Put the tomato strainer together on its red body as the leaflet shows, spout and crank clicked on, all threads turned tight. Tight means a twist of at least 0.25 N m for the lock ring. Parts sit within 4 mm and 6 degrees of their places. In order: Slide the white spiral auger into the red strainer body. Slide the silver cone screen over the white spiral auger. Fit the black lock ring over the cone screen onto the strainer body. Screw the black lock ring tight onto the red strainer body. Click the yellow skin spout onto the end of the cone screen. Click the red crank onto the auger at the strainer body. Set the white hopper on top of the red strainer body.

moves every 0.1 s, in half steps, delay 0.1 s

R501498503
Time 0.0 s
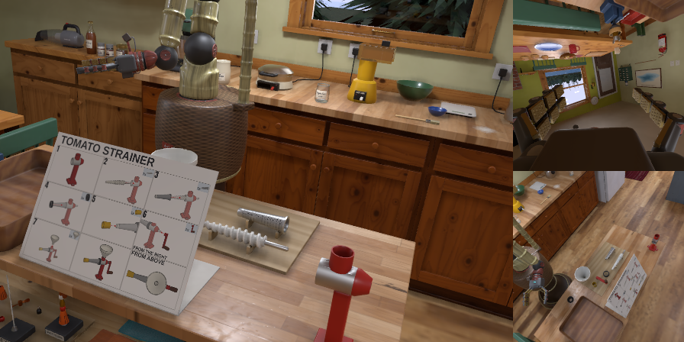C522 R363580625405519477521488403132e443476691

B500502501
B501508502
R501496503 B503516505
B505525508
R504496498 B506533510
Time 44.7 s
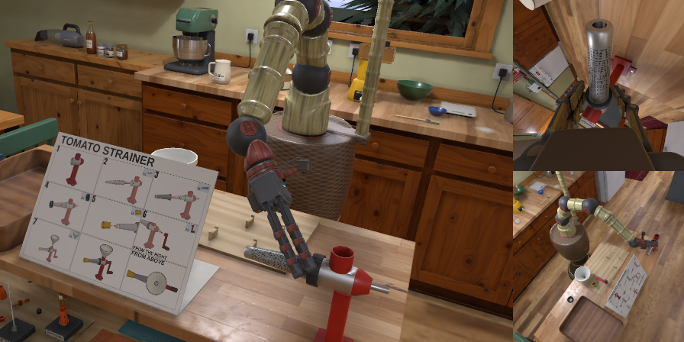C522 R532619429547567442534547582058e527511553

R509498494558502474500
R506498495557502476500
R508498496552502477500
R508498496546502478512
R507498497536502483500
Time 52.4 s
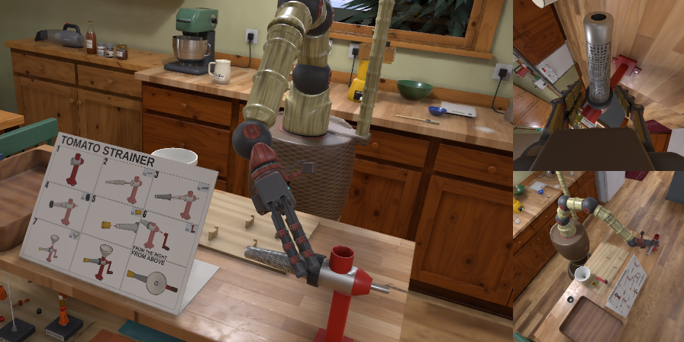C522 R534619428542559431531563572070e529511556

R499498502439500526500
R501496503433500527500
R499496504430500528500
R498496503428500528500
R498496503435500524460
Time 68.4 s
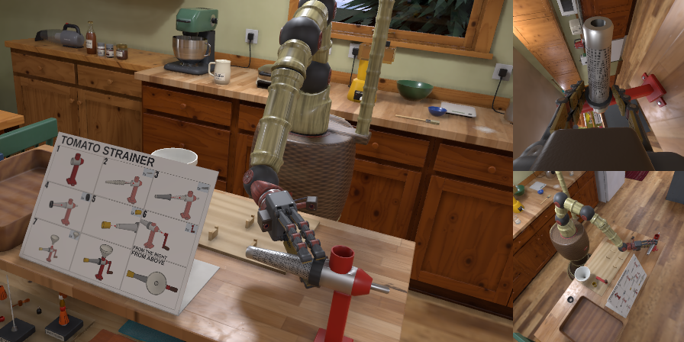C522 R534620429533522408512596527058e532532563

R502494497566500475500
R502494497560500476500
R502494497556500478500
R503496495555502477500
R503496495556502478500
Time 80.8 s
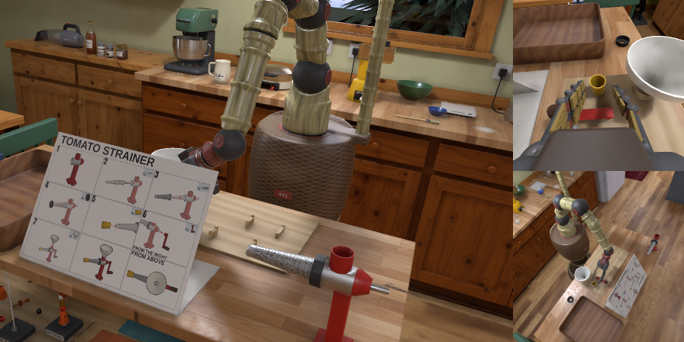C522 R443641544431564533543500590058e516505567

R466524518499500502460
R477516513499500502460
R490508508499498502460
R496500502
R501496503500500500460
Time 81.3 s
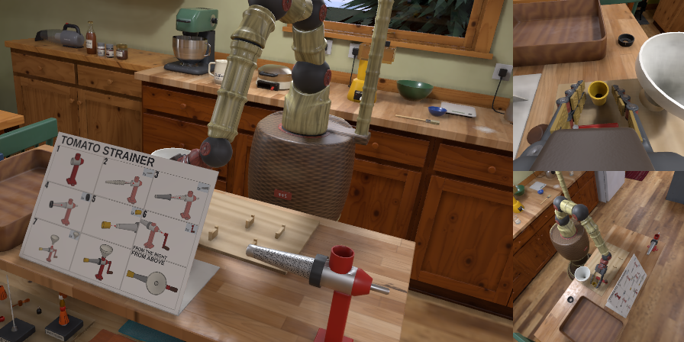C522 R436647547431564533544500590057e510510566

R502496501500500500460
R502496501500500500461
hold
hold
hold
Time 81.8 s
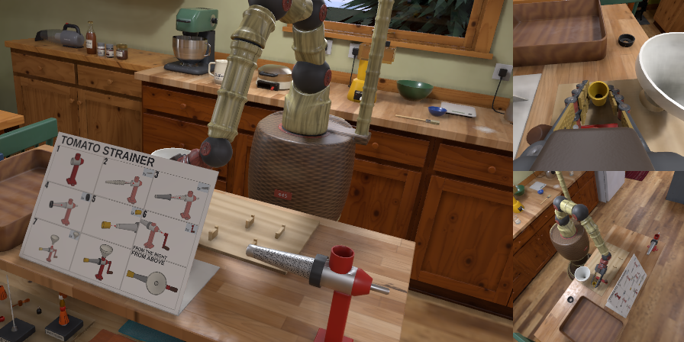C522 R435647547431564533543500590037e510510567

hold
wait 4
R502486501
R503474502498500499500
R507448497497500493500
R516426491496502488500
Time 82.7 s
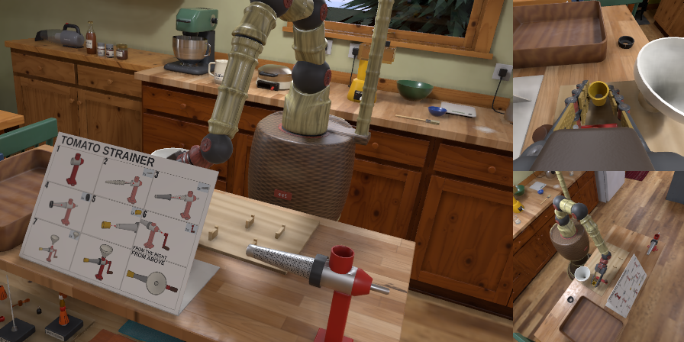C522 R436644547431565533543500590037e511508568

R530406474493502478500
R549402461490504472500
R564408442489504466500
R577420429490504464500
R587432422489504463500
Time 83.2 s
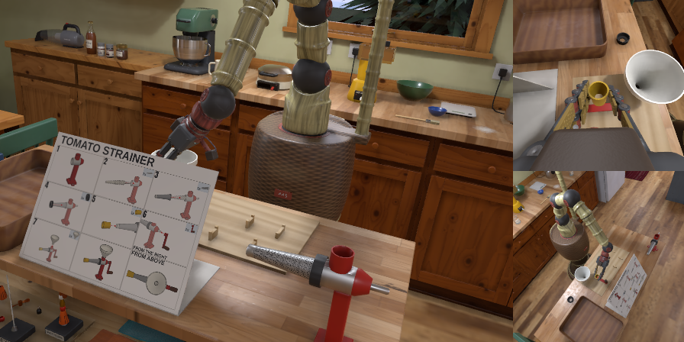C522 R447622537447580528544498590037e518489578

R592438418488504465500
R595444417488502465500
R595446417489502466500
R597446418489502466500
R595446417488504465500
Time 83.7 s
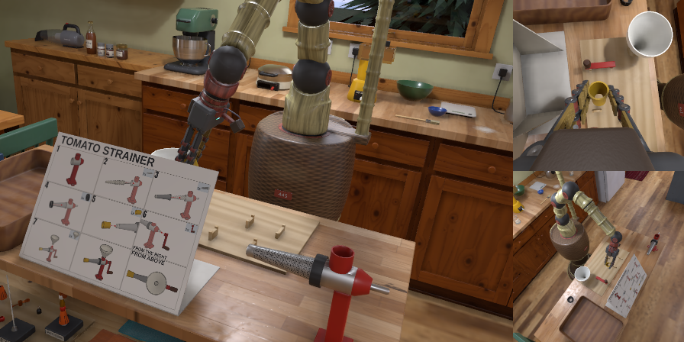C522 R470607516473594521545493589037e525481579

R596446416488504465500
R593448413489504463500
R589452408489502463500
R582454404487502462500
R571460396487502462500
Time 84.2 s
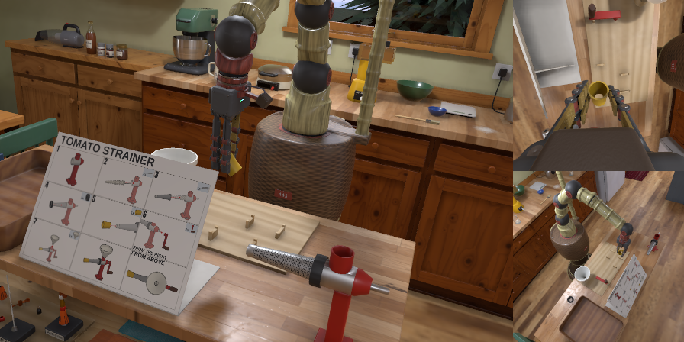C522 R493595493502599512545488589037e528480575

R555468387487504459500
R531482380487504459500
R504494380487504459500
R483512389487502462500
R472528403488504465500
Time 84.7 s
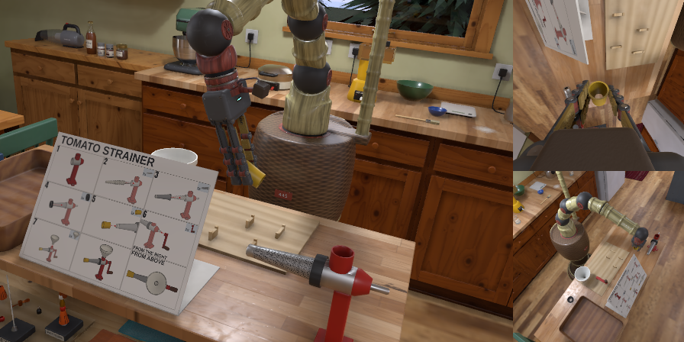C522 R502590466532595503543483589037e520495558

R467552420488504468500
R467574434486504467500
R475594454488504468500
R484598474490504472500
R494580491492502480500
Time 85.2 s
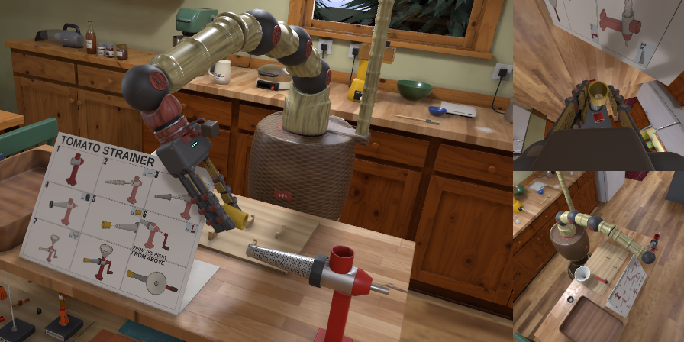C522 R494608445559580493539479590037e504528542

R500554500495502487500
R504526505
hold
hold
R501498503
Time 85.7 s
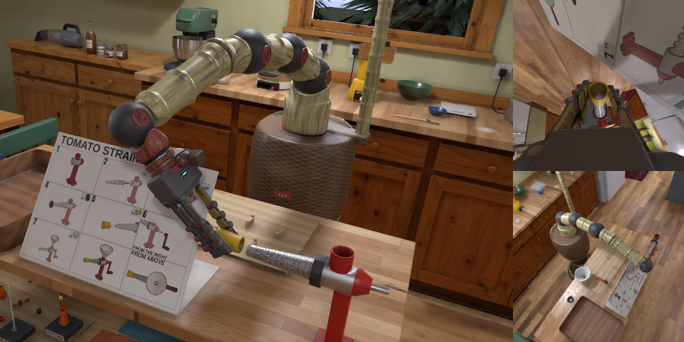C522 R494618444566575490538478590037e499539540

hold
hold
R503498502
R508498503
R512500501500498500500
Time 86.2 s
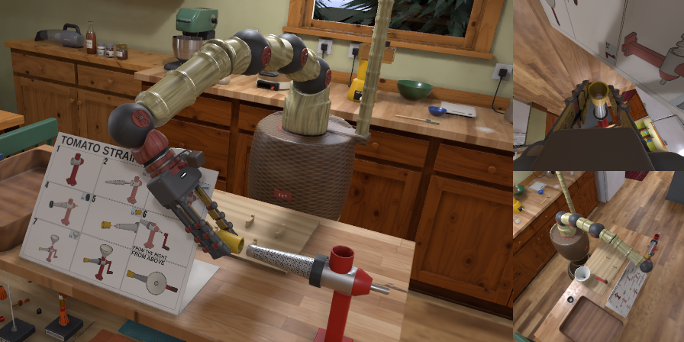C522 R494618443565575490538478590037e499540540

R514500497499498502500
R517500497501498503500
R519500496
R521498497
R519498496
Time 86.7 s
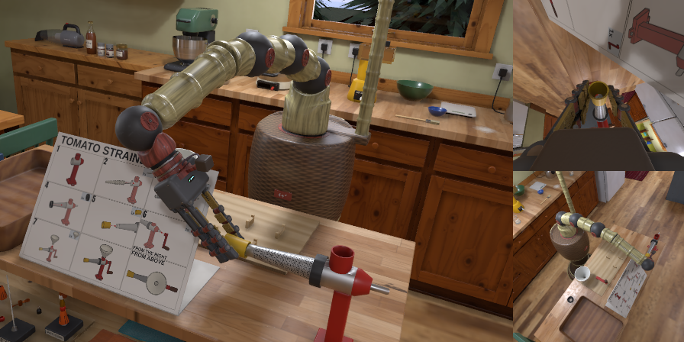C522 R498619442565576492537478590037e501540539

R519496496
R519496496
R519496496
R521498495
R522498493
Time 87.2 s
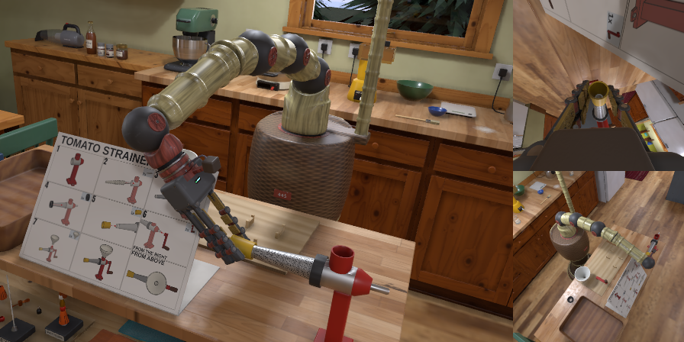C522 R500619441564576492538478590037e503540538

R522498493
hold
hold
R515498496
R508498498
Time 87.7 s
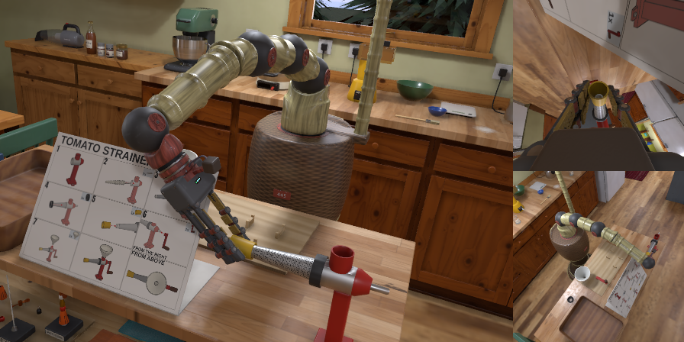C522 R500619441564576492538478590037e504540538

R502498501
R498498503
R498498503
hold
hold
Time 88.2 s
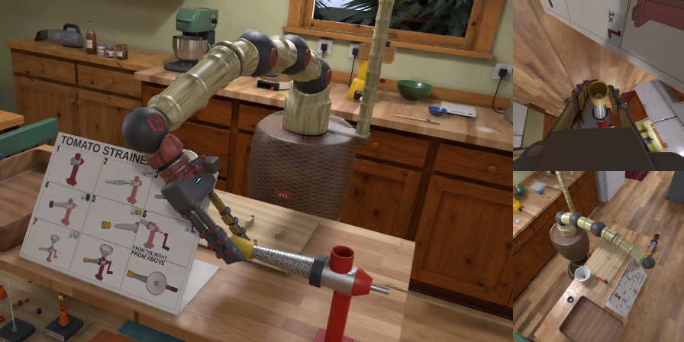C522 R500619441565576492537478590037e503540538

R501498503498500499523
R503498502
hold
R503498502500498500500
hold
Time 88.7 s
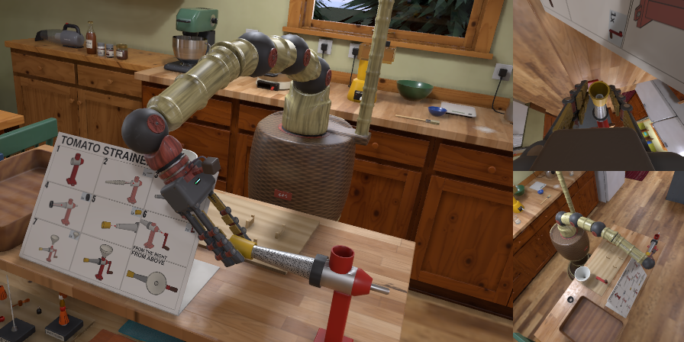C522 R500620441565576491538478590043e503540538

hold
hold
hold
hold
R491486506
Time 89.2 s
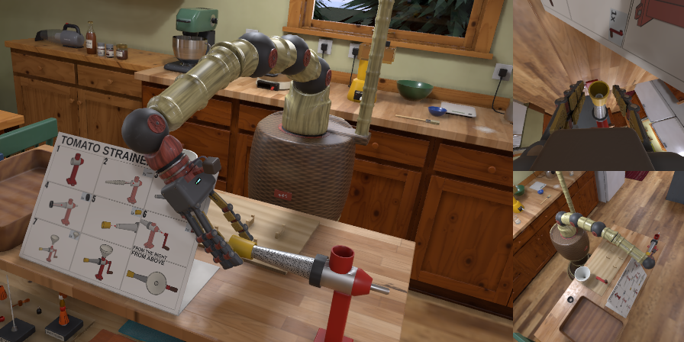C522 R501620441565576492537478590061e503541538

R484470506497500501485
R474440506491498506500
R468416507481494514500
R470394511470488523500
R479390517464484528500
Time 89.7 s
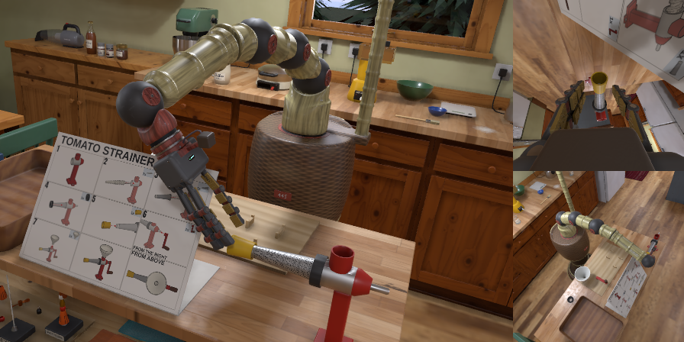C522 R496610441562578488536485592059e502533541

R489400531461482532500
R496426548463482533500
R502446564465480534500
R504464583466478535500
R503480599470476537500
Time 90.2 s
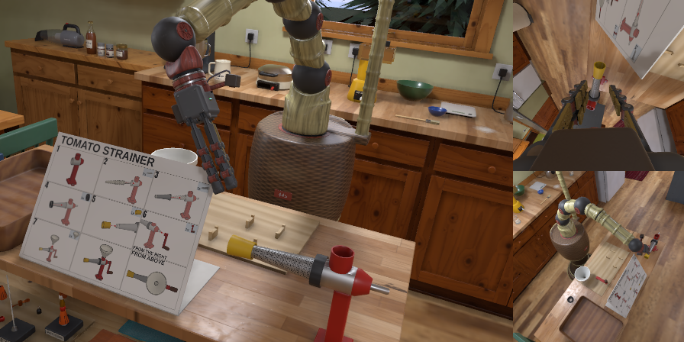C522 R493587452541585467517529594046e512497561

R499496615473476540500
R491502627474472542500
R478512635479470541500
R464518635485470540500
R451522629491470538500
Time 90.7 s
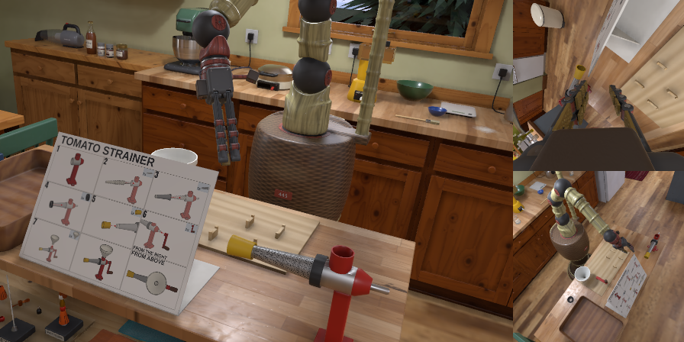C522 R490588483519586453481550584046e525476591

R444526624497470537500
R438528623501470534500
R435532620506468531500
R432536618511468530500
R431544615514468529500
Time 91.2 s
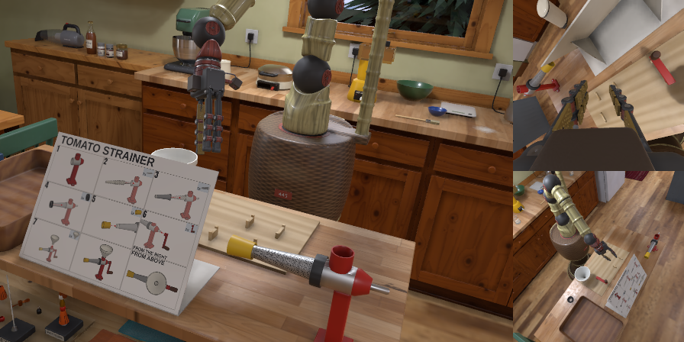C522 R475595515505588454445541572046e530472609

R434556608518466527500
R435568599522466525500
R438586584526464522500
R445604567527464521500
R455610544526466518500
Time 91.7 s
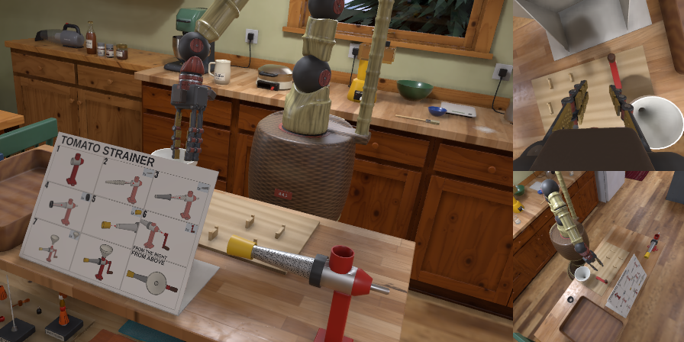C522 R461611538498594467420519558046e523475611

R466606525524472514500
R476584510519480511500
R489558502512488508500
R496530499
R502510501502498501500
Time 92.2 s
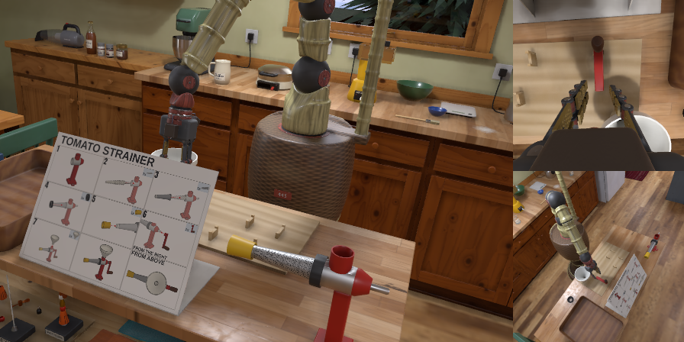C522 R453636545493598483408500539046e510486600

R502500501
hold
hold
Re470470470
hold
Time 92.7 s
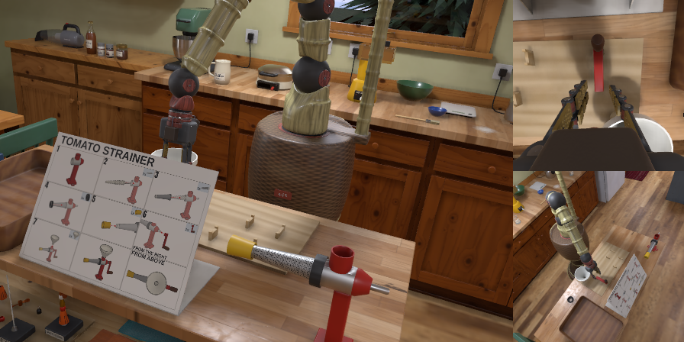C522 R452637545494598484408500539046e509487598

hold
R501504498
R499514497501502503500
R499532494
R496542492
R496544492500502500500
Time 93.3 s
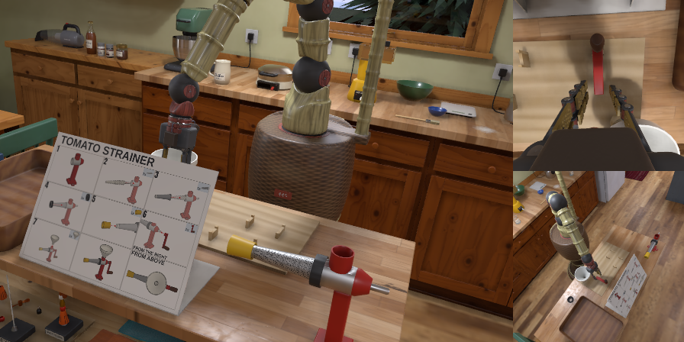C522 R452642544492598484408499540046e507489596

R497538493500502500460
R499526497499502502460
R502512501499500502460
R502500501
R502498501500500500460
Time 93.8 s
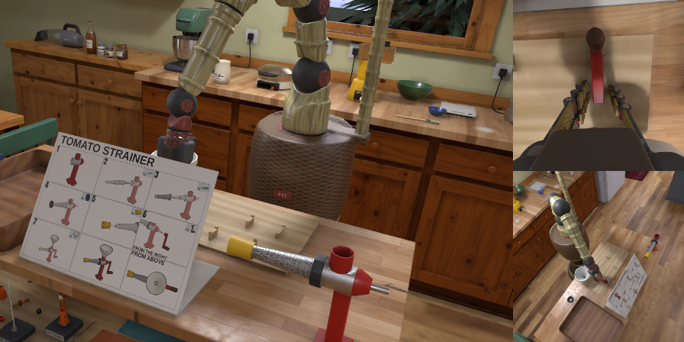C522 R451649542492598485409499541041e503495592

hold
hold
hold
hold
hold
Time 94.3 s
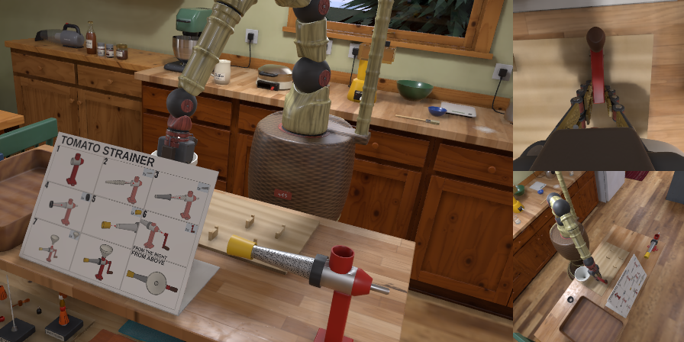C522 R451650542492598485409499540023e503495592

R502496501
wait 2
R502490501
R503480502
R503460499501498503500
R503440499501496506500
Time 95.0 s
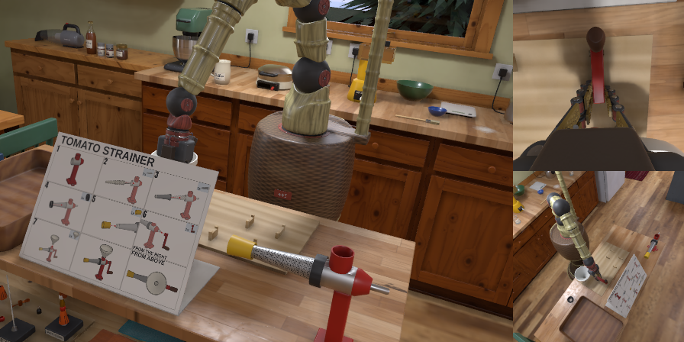C522 R451648542492599485409499540023e503494593

R504416498507488512500
R506402492514478519500
R511396481523468530500
R510398471530462537500
R513408463533460537500
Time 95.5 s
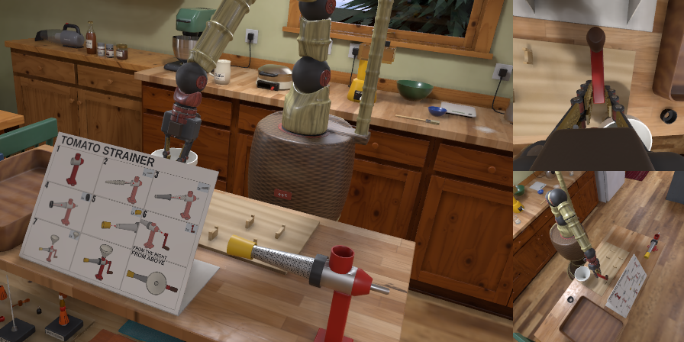C522 R452628540481598491405484526023e516483597

R511422459531464533500
R510446468522476525500
R506466477512486515500
R503484492505492506500
R500492500
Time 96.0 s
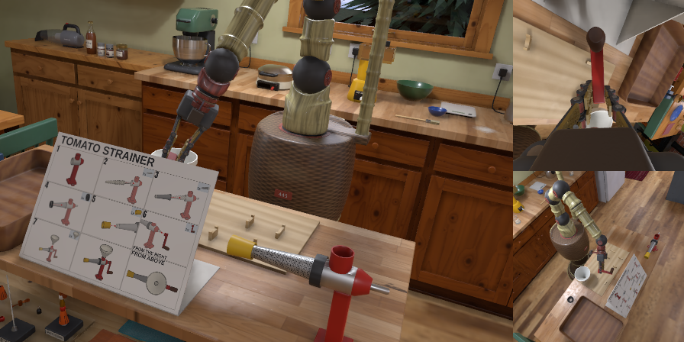C522 R454612532458591504409459495023e527480595

hold
hold
hold
B500504500
B501511500
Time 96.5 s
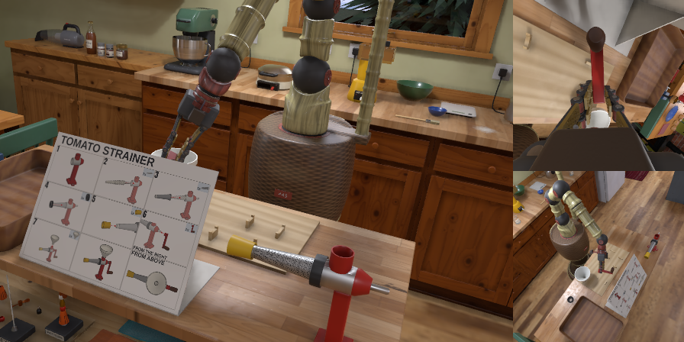C522 R454611531457590505410457492023e527480595

B501520500
B501528500
B501536500
B502544500
B503551499
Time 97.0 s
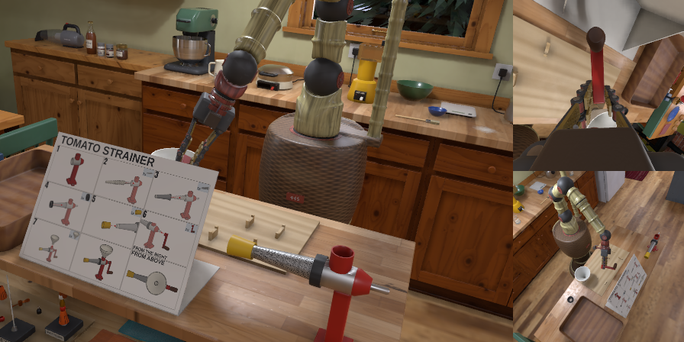C522 R467611526457590505410457492023e538480591

B503557499
B503562500
B503566500
R503496502 B503570500
B503573500
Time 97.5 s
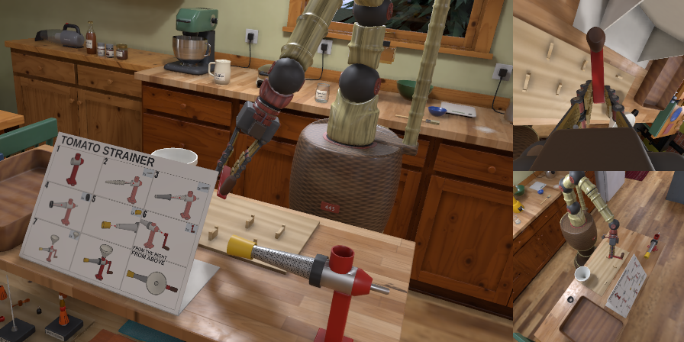C522 R495611513457590505410457493023e565480578

B504574500
B504575499
B504575499
B503573500
B503571500
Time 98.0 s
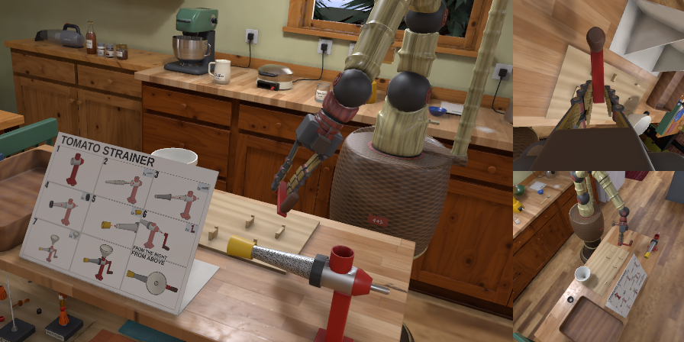C522 R530611497457590505410457493023e599480562

B503568500
B503564499
B503558500
B502552500
B502546500
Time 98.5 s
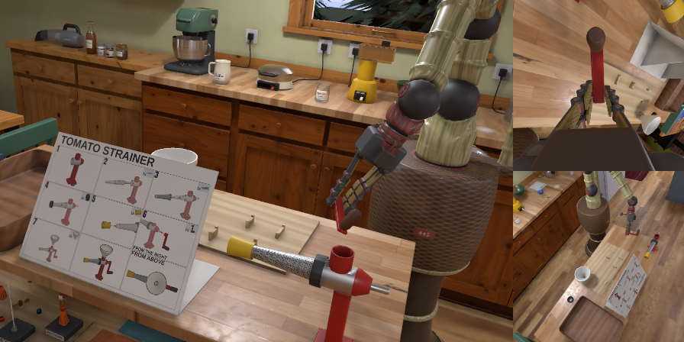C522 R560611484457590505410457493023e630480549

B502539499
B502531500
B501523500
B500514500
B500506500
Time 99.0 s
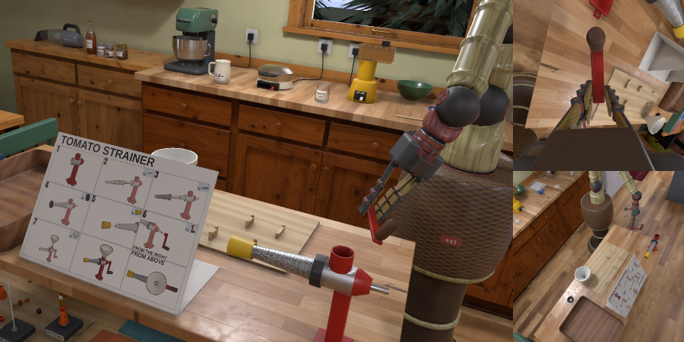C522 R575611477457590505410457493023e647480541

hold
hold
hold
hold
hold
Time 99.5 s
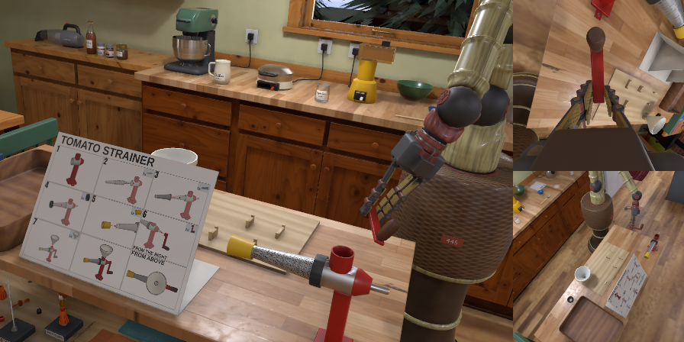C522 R576611477457590505410457493023e649480540

hold
hold
R506498495503496502500
R516498484510492507500
R529500464520482516500
R540502448529474522500
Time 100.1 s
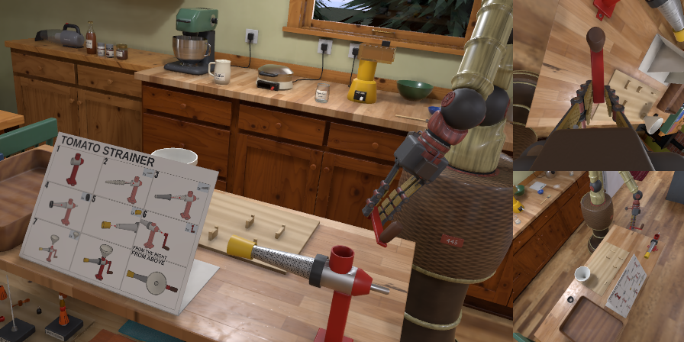C522 R577612475455589507411456489023e649480538

R550506430540470527500
R551506418546468529500
R545508409550466529500
R534510407551468528500
R520510407554470524500
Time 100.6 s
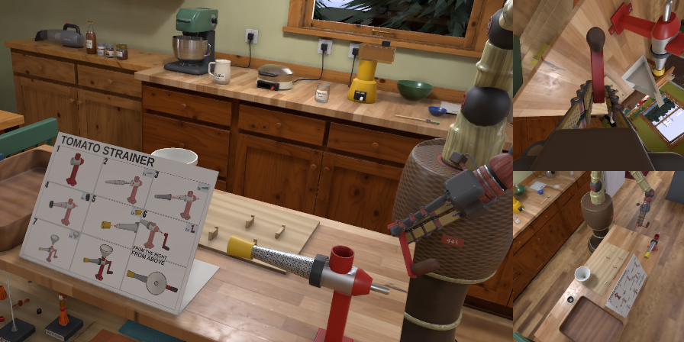C522 R588614456433571522430449450023e656492516

R505512407556474524500
R493512408555478523500
R481512410555480523500
R470512412554482520500
R461512415553486519500
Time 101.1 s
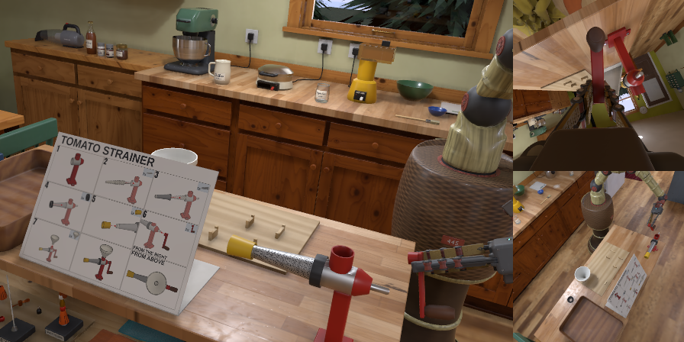C522 R590617431415541534453472416023e661520488

R458512420545490516500
R456512429534492511500
R462508445522494507500
R470502465
R482498483
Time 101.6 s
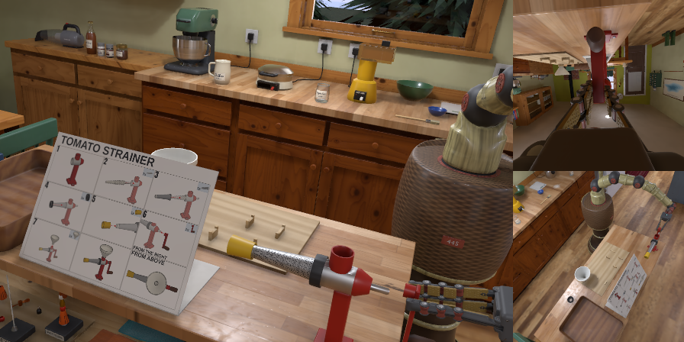C522 R581622411409518538461499408023e658551473

hold
hold
R495496504
hold
hold
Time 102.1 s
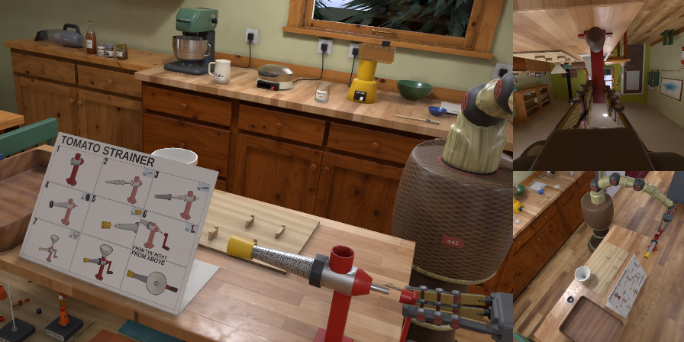C522 R579622408409517537462500407023e657555473

hold
R497496505
hold
hold
hold
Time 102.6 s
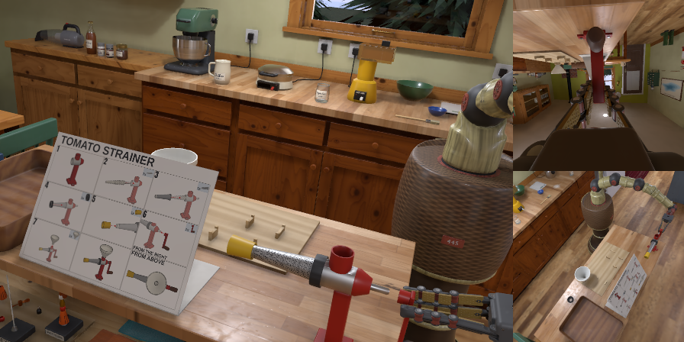C522 R578622408409517537462500408023e657555473

R498496506
R494496508500498500500
R489496512
R486498517501498498500
R483498518
R480496515
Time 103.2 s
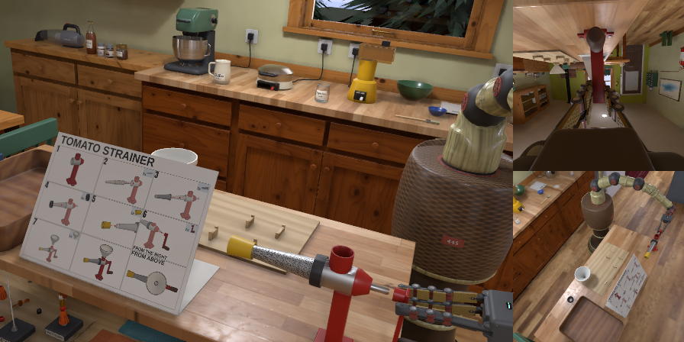C522 R576623411408517536463501407023e656553473

R478496514
R475498515
R474496514
R474496514
R477496513
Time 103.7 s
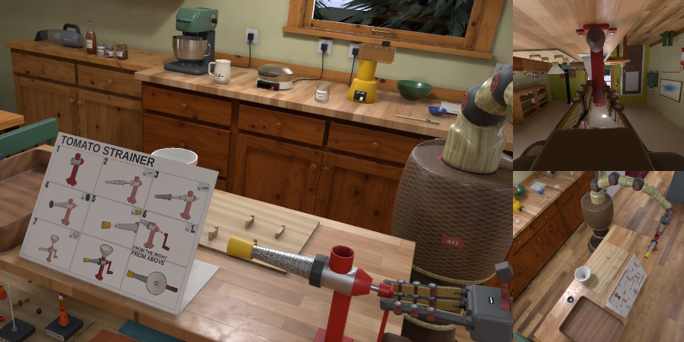C522 R570623413408518536463501407023e653551475

R473496515
R470496516
R468496515
hold
R470496516
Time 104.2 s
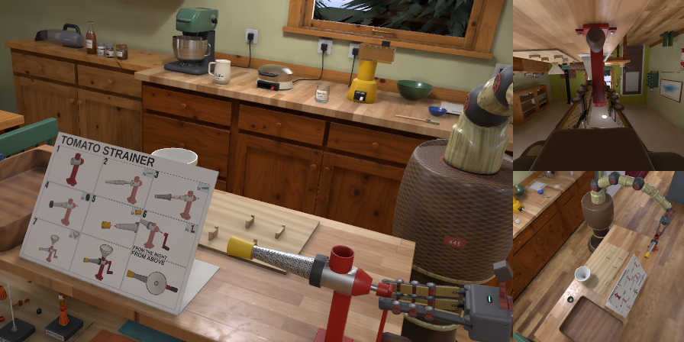C522 R570622413409518536463501407023e652550475

hold
hold
R475496515
R482496512501498503500
R493496507
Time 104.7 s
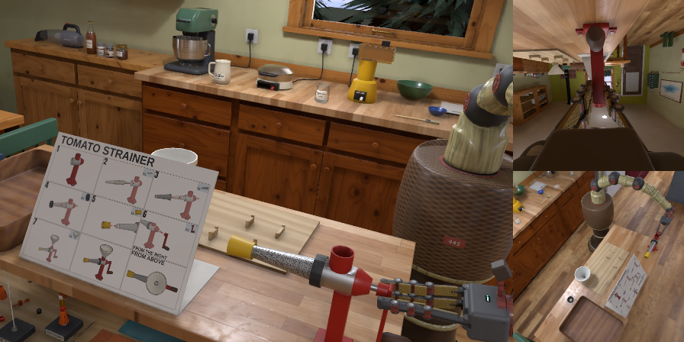C522 R570622413409518536463500407023e651550475

R501496503
R506496502
R510496500
hold
hold
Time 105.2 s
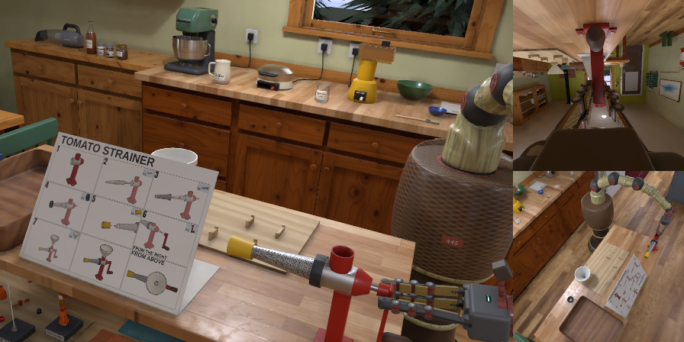C522 R570623413408518536464500407023e652550475

hold
R501496503500500500525
R498496503
R499496504
R499496504
